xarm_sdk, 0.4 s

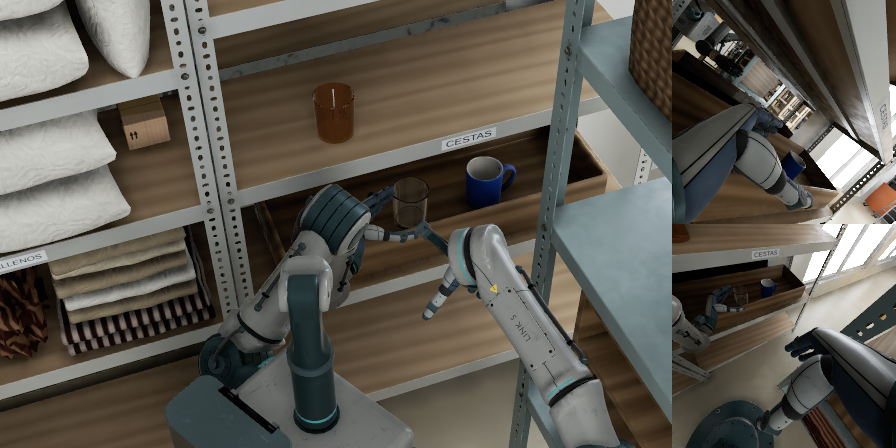R 337 -19 903, -28 32 -91, 96 7 -27, 93, tips 15 -10 122, 21 103 119, 4 105 123, -13 105 119, -28 102 98. L 573 289 709, 89 -45 -3, -45 -88 -18, 93, tips 15 11 122, 21 -104 119, 3 -104 123, -13 -106 119, -28 -101 99. Camera -529 -665 2187, 48 50 -72, 68 -73 -5
right.set_servo_cartesian([337.0, -19.1, 902.6, -163.4, -18.9, 88.4])
right.set_gripper_position(850)
right.move_thumb(14.8, -9.8, 122.0)
right.move_index(21.3, 103.4, 119.1)
right.move_middle(3.9, 105.1, 122.9)
right.move_ring(-12.6, 105.4, 119.5)
right.move_little(-28.4, 101.5, 98.4)
left.set_servo_cartesian([572.7, 288.5, 708.9, -101.0, -79.5, -105.9])
left.set_gripper_position(850)
left.move_thumb(14.5, 10.8, 122.3)
left.move_index(21.0, -103.8, 118.9)
left.move_middle(3.5, -104.5, 122.9)
left.move_ring(-12.9, -105.6, 119.0)
left.move_little(-28.1, -101.2, 98.6)

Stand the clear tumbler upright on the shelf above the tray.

right.set_servo_cartesian([336.9, -19.3, 902.3, -163.4, -18.9, 88.4])
right.move_thumb(14.8, -9.7, 122.0)
left.set_servo_cartesian([585.0, 359.1, 696.2, -140.8, -73.4, -75.6])
left.move_thumb(14.6, 10.6, 122.3)
left.move_index(21.1, -104.0, 119.5)
left.move_middle(3.5, -104.7, 122.9)
left.move_little(-28.1, -101.7, 99.2)
